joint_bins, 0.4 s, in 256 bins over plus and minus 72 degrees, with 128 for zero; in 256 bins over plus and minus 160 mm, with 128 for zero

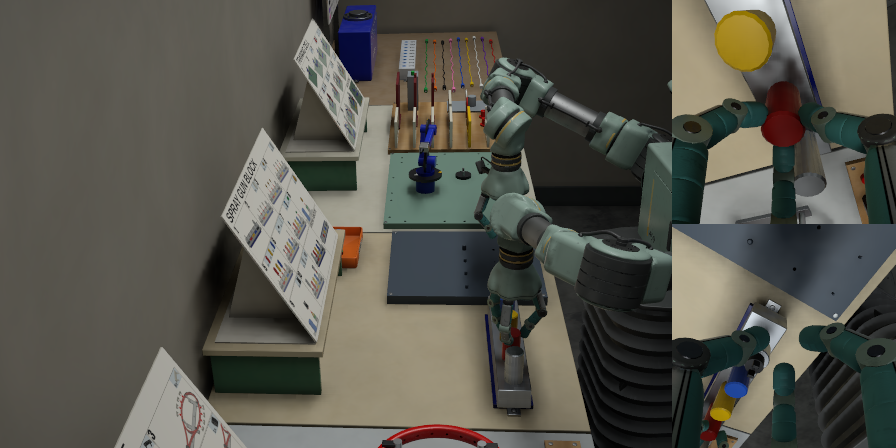R joints 115 31 -93 117 -101 108 56, 392 -104 157, 0 0 -100, -100 9 0, 26, tips 0 -21 146, 19 11 146, -18 10 146. L joints 113 39 -105 120 -104 97 -128, 416 159 89, 0 0 -100, -100 -7 0, 26, tips 0 21 146, 19 -11 146, -18 -11 146. Torso joints 299. Base. Camera 693 1539 1037, 2 -89 -46, -100 0 -5

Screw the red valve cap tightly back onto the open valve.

128 128 128 128 128 128 128 48 128 128 128 128 128 128 128 128 128 127 128 130 128 127 130 150 59 128 141 133 141 119 135 113 120 134 128 128 128 128
